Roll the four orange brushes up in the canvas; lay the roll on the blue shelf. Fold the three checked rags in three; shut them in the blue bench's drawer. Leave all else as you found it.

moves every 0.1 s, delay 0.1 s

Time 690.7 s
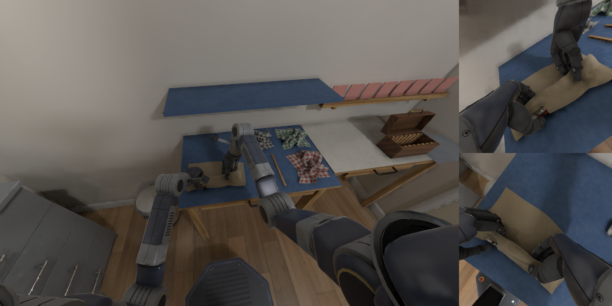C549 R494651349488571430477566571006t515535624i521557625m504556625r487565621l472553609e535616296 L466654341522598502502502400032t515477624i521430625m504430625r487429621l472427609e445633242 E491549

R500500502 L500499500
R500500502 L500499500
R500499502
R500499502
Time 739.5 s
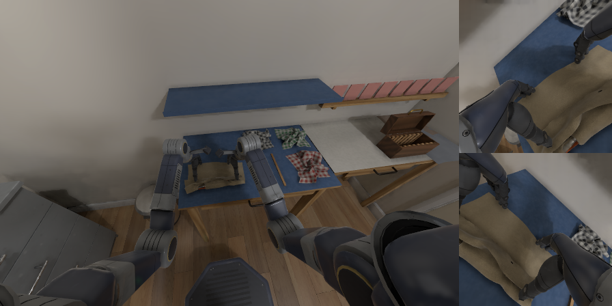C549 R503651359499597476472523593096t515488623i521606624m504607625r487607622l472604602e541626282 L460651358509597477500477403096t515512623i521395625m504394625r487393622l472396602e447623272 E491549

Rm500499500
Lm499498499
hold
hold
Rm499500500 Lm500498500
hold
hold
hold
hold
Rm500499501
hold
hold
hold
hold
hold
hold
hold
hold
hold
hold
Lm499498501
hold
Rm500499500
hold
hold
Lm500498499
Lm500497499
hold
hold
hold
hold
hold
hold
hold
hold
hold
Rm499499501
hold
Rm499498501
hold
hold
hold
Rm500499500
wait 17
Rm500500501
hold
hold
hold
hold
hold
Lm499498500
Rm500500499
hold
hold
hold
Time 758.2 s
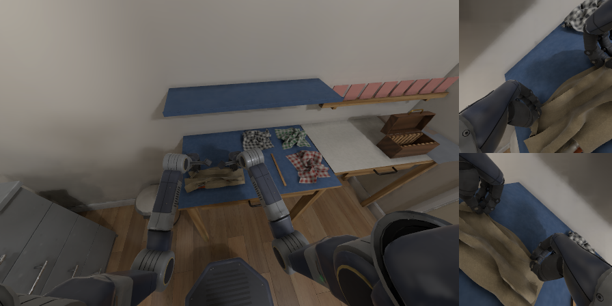C549 R503652361495600499472500596000t515543622i521556625m504557624r488553622l473555609e544630271 L459652359505600500501500400000t516457623i521444625m504445624r488449621l472447609e446629260 E491549

R500493499r500499500l500499500 L500492500
R500495499
hold
Rt501507498
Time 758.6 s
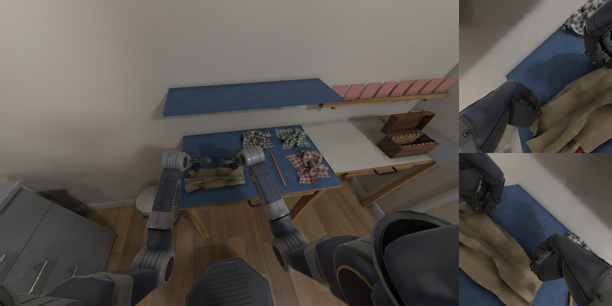C549 R503651361495600499472500596000t515543622i521556625m504556624r488552622l473554609e544630271 L459650359505600500501500400000t516457623i521444625m504446624r488449621l472447609e446628261 E491549

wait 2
Ri500493498
Rt501507497
Rm500498500 L500499499
R500498499t501508497r500499500l500499500 L500498498
R501496498501500500500 L501496497501500500500
R501494496502500500500 L501493494502500500500
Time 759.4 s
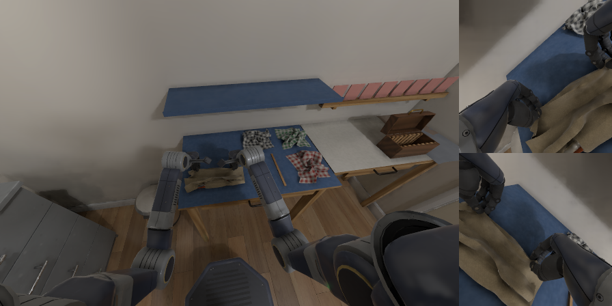C549 R503650361495600499472499596000t515543622i521556625m504555624r488552622l473554609e544630271 L459650359505600501501501400000t516457623i521444625m504446624r488449621l472447609e446628261 E491549

R501493494503500500500i499493497m500498499 L501491492503500500500
R501492493503500501500 L501489490503500500500
R501492492503500501500 L502489489503500501500
R502492490504500500500 L502490487503500501500
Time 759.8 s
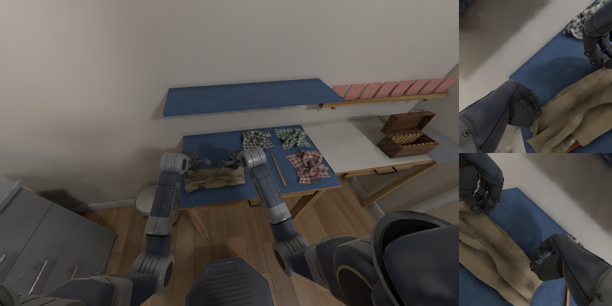C549 R504647359494600503472496596000t515543622i521556625m504555624r488551622l473553609e545631269 L460647356505600504501504400000t516457623i521444625m504446624r488449621l472447609e446629258 E491549

R502493489504500500500 L502491486503500500500
R501495489504500501500 L502493485504500500500
R501496489504500501500 L502494485504500501500
R502498488504500500500 L503495485504500501500
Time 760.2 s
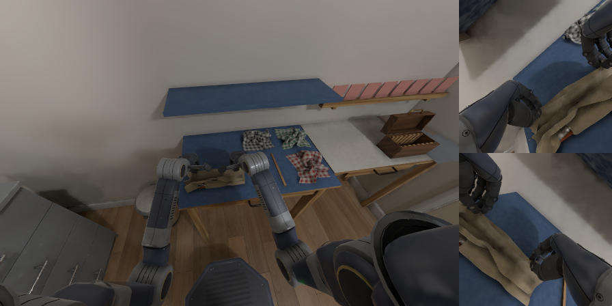C549 R504645355493599509472489595000t515543622i521556625m504555624r488551622l473553609e546632262 L460643350504599511501511401000t516457623i521444625m504446624r488449621l472447609e446631250 E491549

R502499487504500500500 L503497485504500501500
R502500487504500501500 L502500484504500501500
R502501488504500501500 L502502484504500500500
R502502488504500501500 L502503484504500500500
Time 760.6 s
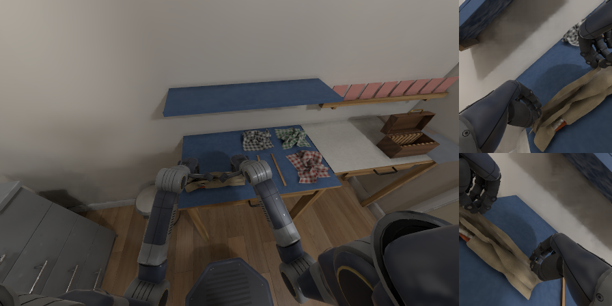C549 R505644350493598516472483594000t515543622i521556625m504555624r488551622l473553609e548633253 L461642344503599517501517401000t516457623i521444625m504446624r488449621l472447609e445633241 E491549

R502503488504500501500 L502504485504500501500
R501503490503500500500 L502505487503500501500
R501503491502500500500 L502505489503500500500
R501502494502500500500 L501504493
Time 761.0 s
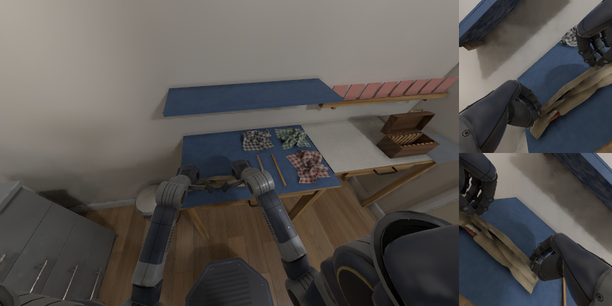C549 R506646346492597521472478593000t515543622i521556625m504555624r488551622l473553609e550633246 L462644338502597522501522403000t516457623i521444625m504446624r488449621l472447609e443633232 E491549

R501502496 L501503495501500500500
R500501498501500500500
R500500499
hold
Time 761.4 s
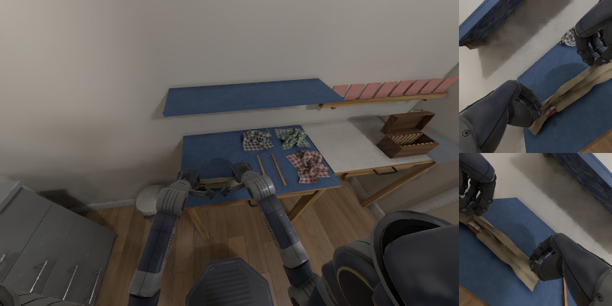C549 R506646344492597523472476593000t515543622i521556625m504555624r488551622l473553609e551632244 L463645337502597524501524403000t516457623i521444625m504446624r488449621l472447609e443633230 E491549

hold
R501500498 L500500498501500500500
R501502496501500501500 L500502496502500501500
R501503493503500501500 L501503494503500501500
R501504492504500500500 L501504493503500500500
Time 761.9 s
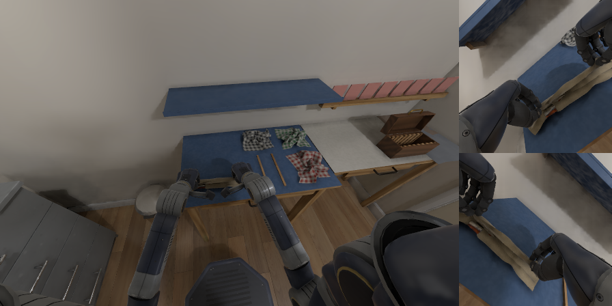C549 R506647344491597523472475593000t515543622i521556625m504555624r488551622l473553609e551632243 L463646336502597525501525403000t516457623i521444625m504446624r488449621l472447609e443632228 E491549

R501504492504500500500 L501505493503500500500
R501504493503500501500 L501505494503500501500
R501505495503500501500 L501505495504500501500
R501505495503500500500 L501505495504500500500
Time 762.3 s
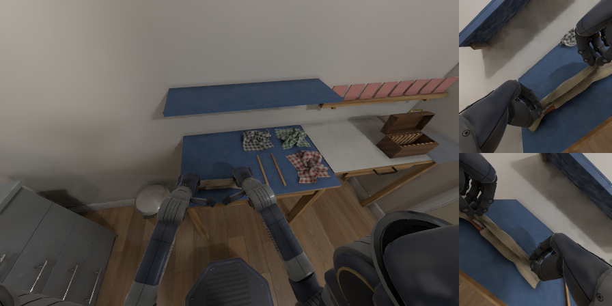C549 R506649341491595528472470591000t515543622i521556625m504555624r488551622l473553609e553631237 L463648334501596530500530404000t516457623i521444625m504446624r488449621l472447609e442632223 E491549

R501504495503500500500 L500505496
R500502497 L500503497502500501500
R500502498501500500500
hold
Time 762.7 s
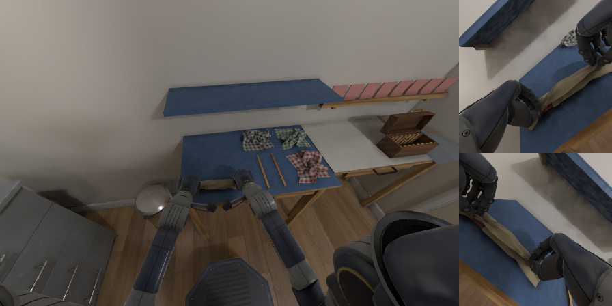C549 R506651340490594532472466590000t515543622i521556625m504555624r488551622l473553609e554630232 L463650333500594534500534406000t516457623i521444625m504446624r488449621l472447609e441631218 E491549

hold
L500500499
Lm500502500
Rt501501499i500499499m500503500r499506501l499505501 Lt500499499i499502499m500497501r499494501l499495501
Rt501487502i500510501m500512501r500511500l498515501 Lt500513501i500490500m500487501r500489500l498486501
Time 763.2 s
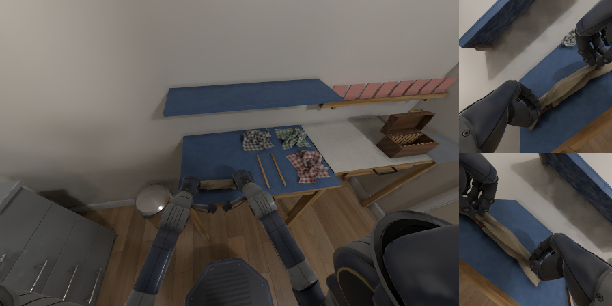C549 R506651340490594532472466590000t515543622i521556625m504556624r487553622l472554609e554630232 L463650333500594534500534406000t516457623i521444625m504445624r487448622l472446609e441631218 E491549

Rt500477502i500516501m500516501r500521500l500520501 Lt499523502i500485500m500482501r500478501l500478500
Rt500479502i500517501m500513501l501516500 Lt499522502i500483500m500484500r501483500l501483499
Rm500508500r500511500l501509499 Li500490500r500489499
Rt500495500m500504500r500505500l501504499 Lt500505500m500497500r500496499l501496500
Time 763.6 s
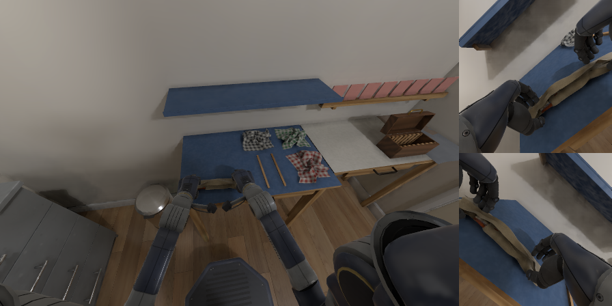C549 R507651340490594532472466590035t515522624i521572626m504571625r487572622l472574610e554630232 L463650333500594534500534406035t515478624i521428625m504427625r488428622l472425609e441631218 E491549

hold
Rl500501500 Ll500499500
Lr500499500
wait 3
R500498499 L500498499
R500497499 L500497499
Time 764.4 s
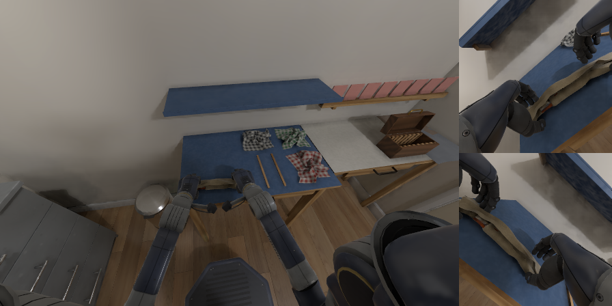C549 R506651340490594532472466590040t515519624i521574626m504574625r487575622l472577609e554630232 L463650333500594534500534406040t515481624i521426625m504426625r488425621l472423609e441631218 E491549

R500495500 L500495499
R500493500 L500493499
R500491499 L500491500
R500490499 L500490500
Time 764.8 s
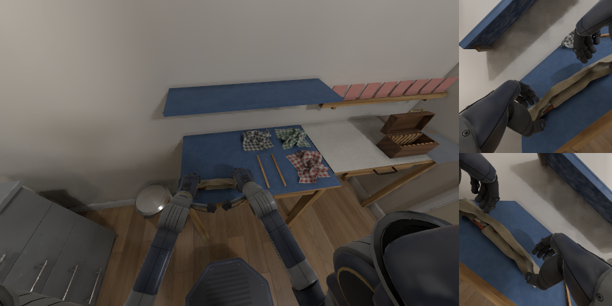C549 R507649340490594532472466590040t515519624i521574626m504574625r487575622l472577609e554630233 L463648333500594534500534406040t515481624i521426625m504426625r488425621l472423609e441631218 E491549

R500488499 L501488499
R501488499 L501488499
R500490499 L500491499
R500493499 L500493499
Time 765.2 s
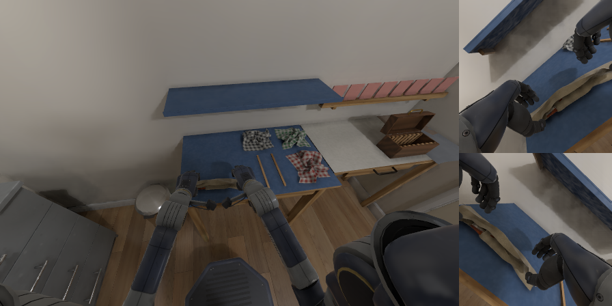C549 R507644340490594532472466590040t515519624i521574626m504574625r487575622l472577609e554631235 L463643333500594534500534406040t515481624i521426625m504426625r488425621l472423609e441631221 E491549

R500496499 L500495499
L500498499
hold
hold
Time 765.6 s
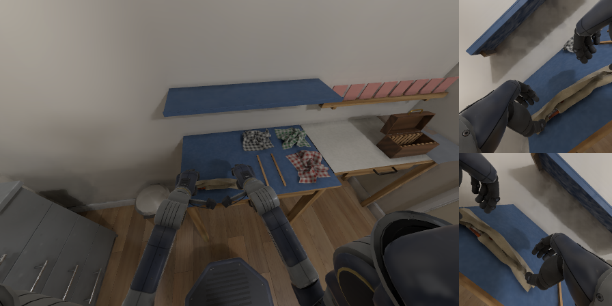C549 R507642340490594532472466590040t515519624i521574626m504574625r487575622l472577609e554631235 L463641333500594534500534406040t515481624i521426625m504426625r488425621l472423609e441631221 E491549

Lt505498500i500496500m500499500
Lt529483498i501481500m500487503r500495501l500499500
Lt549462485i503459493m500462501r499480501l497492499
Lt546444468i505443477m500441490r497459496l493478494
Lt519438457i504457477m500443479r496447483l490464484
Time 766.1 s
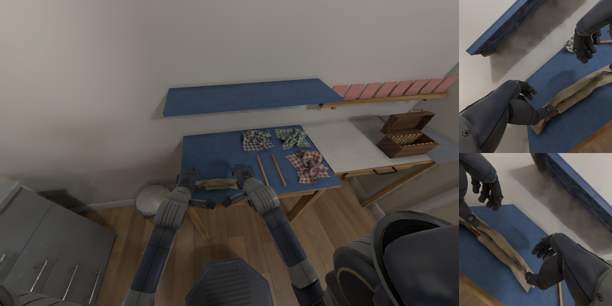C549 R507642340490594532472466590040t515519624i521574626m504574625r487575622l472577609e554631235 L463641333500594534500534406045t556456618i523394622m504399628r487411623l470418609e441631221 E491549

Lt491449462i502477483m501467482r497459481l492468481
Lt487473479i501491492l495479484
Lt492491493i501494494m500491492r499490491l498491491
Lt494497500m500493494r499493493l499495495
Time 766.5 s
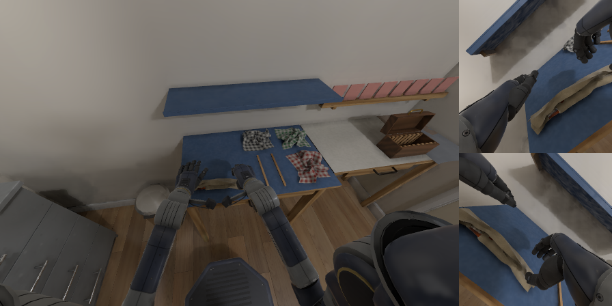C549 R507643340490594532472466590040t515519624i521574626m504574625r487575622l472577609e554631235 L463641333500594534500534406028t560398574i527358599m505352607r483361603l461379588e441631221 E491549

Rt505502500i500504500m500501500 Lm500495495
Rt529516498i501522499m500512502r500505500l500501500 Lr500497497
Rt549537486i503547489m500532502r499523500l497509499
Rt546556469i505554478m500563487r497544494l493522494 Lt501500500r500499499
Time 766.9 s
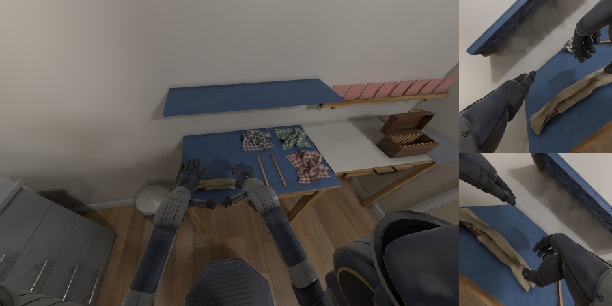C549 R507643340490594532472466590045t545534622i522599624m504589628r487583623l472579609e554631235 L463641333500594534500534406029t556396575i527357597m504347602r483356598l460377585e441631221 E491549

Rt519563457i504541476m500561477r496556480l491533486
Rt491551462i503521483m500536482r497543478l491534480 Lt499500500
Rt484528480i501509491m500513490r498518487l495520486 Lt497499500
Rt491509494i501505495m501507493r499508492l498508492
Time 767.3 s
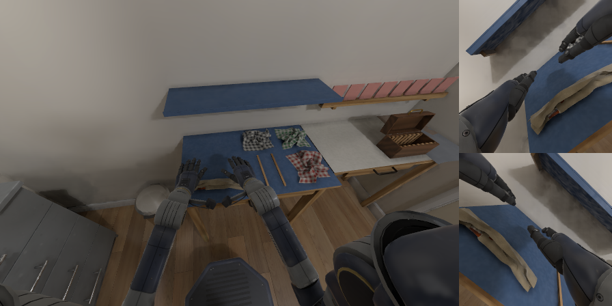C549 R507642340490594532472466590031t564598578i526640601m504647608r483640603l461616593e554631235 L463641333500594534500534406030t557397574i527357597m504347602r483355597l460377585e441631221 E491549

Rt495503500i500503497r499504495l499503496 Lt499499500
R500501498t497502499m500504496l499504496 L500501498t501500500
R500502496501500501500 L501502497501501500500
R499505493503499501500t498501500 L501505493503502500500t499500500
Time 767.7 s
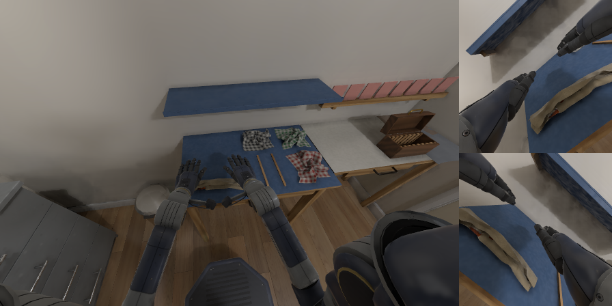C549 R507643339490594533472466590030t556604575i527643597m504653602r482644598l460623586e554631235 L463642332500594534500534406029t555396574i527357597m504347602r483355597l460377585e441631221 E491549

R498508489505498502500t499500500l500501498 L501510489505502499500t500500499
R497511486506497502500t499500500 L502513487506502499500t501500500
R497513486506498502500t501500500 L502514487507502500500
R497514486506498502500t501500500l500501499 L502515487507502500500
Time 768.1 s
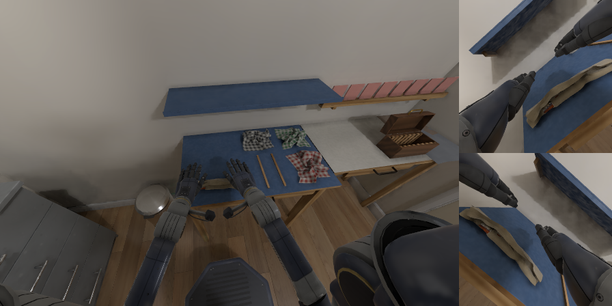C549 R505647335487591539471459586029t555604574i527643597m504654602r482645598l460622586e556628227 L464646328502591542497542409029t556396574i527357597m505347602r483355597l460377585e440629212 E491549

R497514487506498502500 L502515488506502500500
R497515488505498502500l500502498 L502516489504502500500
R497515489504498501500t501500500l500502498 L502516490504502500500
R496516490503499501500 L502517491503502500500
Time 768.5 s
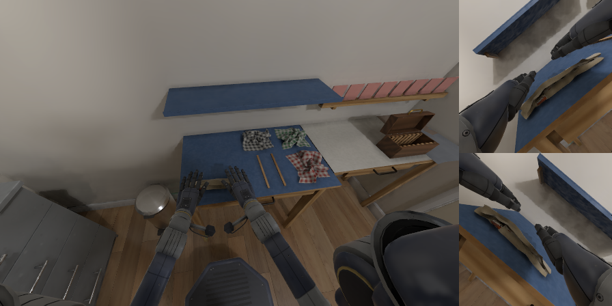C549 R504654329483587547469450581030t556604574i527643597m504654602r482645598l460624585e558623216 L465654323503587550494550414029t556396574i527357597m505347602r482355597l460377585e440624200 E491549

R497517491502499501500 L501517492502501500500
R497517493t499500500 L502517494
R497516494t498501500l500499500 L502517495
R497513496 L501514496
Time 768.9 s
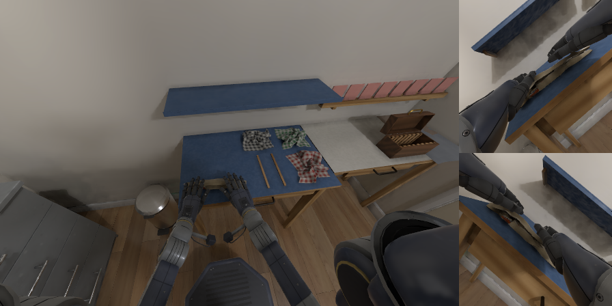C549 R502662326482586548469449580030t557603574i527643597m504654602r482645598l460624584e555621212 L466662321504586551493551414029t556396574i527357597m505347602r482355597l460377585e444622197 E491549

R498509497t499500500l500499501 L500509498
R499505498 L500505499
hold
hold
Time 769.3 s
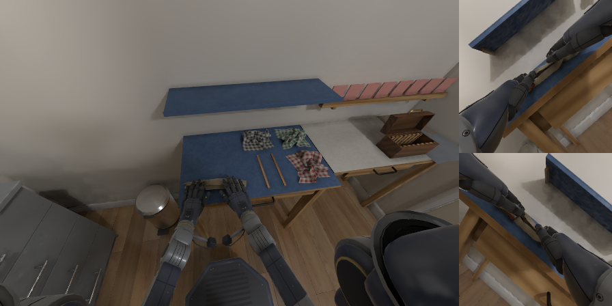C549 R501665325482586548468449580030t556604574i527643597m504654602r482645598l460623585e553621211 L466665320504586551493551414029t556396574i527357597m505347602r482355597l460377585e446622197 E491549

hold
Rt499501500
R500500500 L500500500
R500502500 L500502500
R500504500 L500504500
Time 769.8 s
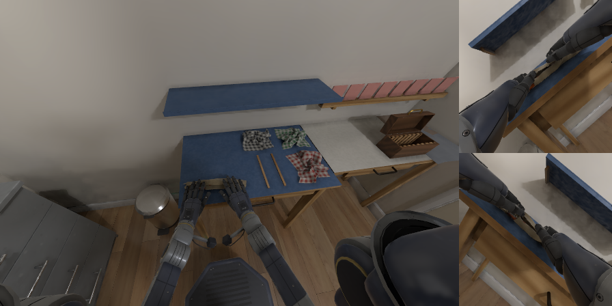C549 R501665326482586548468449580029t556604574i527643597m504654602r482645598l460623585e553621212 L466665320504586551493551414029t556396574i527357597m505347602r482355597l460377585e446622197 E491549

R500504500t501499500 L500504500
R500504500 L500503500
R500504500t500499500 L501503500
Rt499500500 L501503500
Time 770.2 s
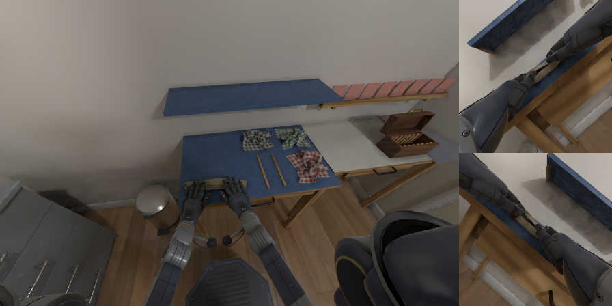C549 R501667326482586548468449580030t556603574i527643597m504654602r482645598l460623585e552621212 L466667320504586551493551414029t556396574i527357597m505347602r482355597l460377585e447622197 E491549

R501501499t500501500
Rt499501500
R500500499t500501500
hold
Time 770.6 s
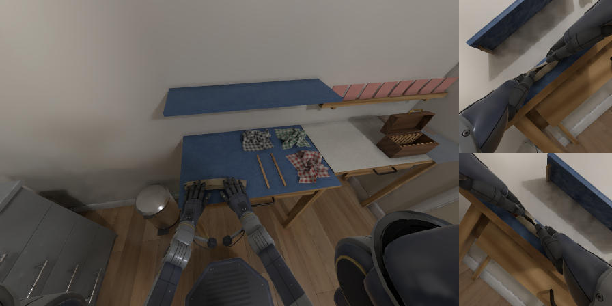C549 R501667326481586548468449580029t555604574i527643597m504654602r482645598l460623585e552621212 L466667321504586551493551414029t556396574i527357597m505347602r482355597l460377585e447622197 E491549

R500500500 L500500499
R500501500 L500501499
L500502499
hold
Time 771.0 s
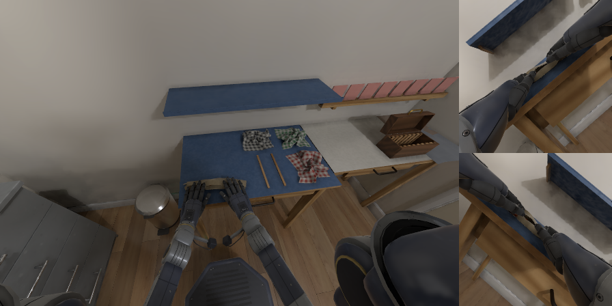C549 R501668326482586548468449580030t556604574i527643597m504654602r482645598l460623585e552621212 L466668320504586551493551414029t556396574i527357597m505347602r482355597l460377585e448622197 E491549

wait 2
R500501499 L500500500
R500502499 L500501500
hold
R500500500
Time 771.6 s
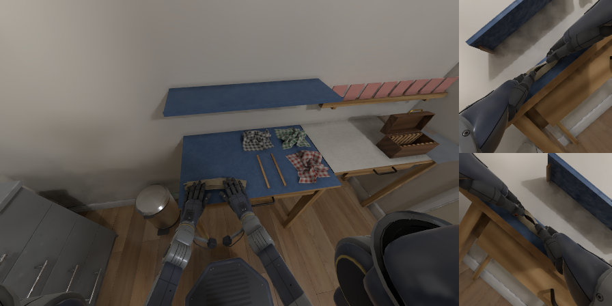C549 R501668326482586548469449580030t556604574i527643597m504654602r482645598l460623585e552621212 L466668320504586551493551414029t556396574i527357597m505346602r482355597l460377585e448622197 E491549

hold
hold
R500501499 L500501499
R500502499 L500502499
hold
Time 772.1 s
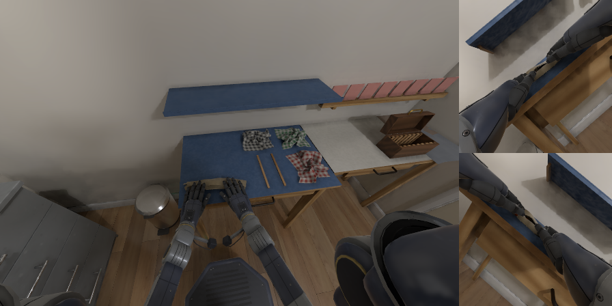C549 R501669326482586548468449580030t556604574i527643597m504654602r482645598l460623585e552621212 L466668320504586551493551414029t556396574i527357597m505346602r482355597l460377585e448622197 E491549

R500500500
L500500500
hold
hold
